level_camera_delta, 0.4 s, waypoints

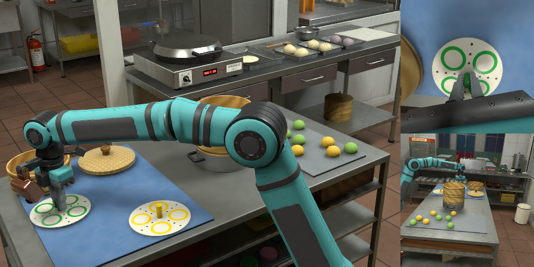R -416 703 1110, 0 100 0, 79 0 -61, 15. Base. Camera 736, -2 42 91, 100 4 0

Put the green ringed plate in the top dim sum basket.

R596391559500503500485
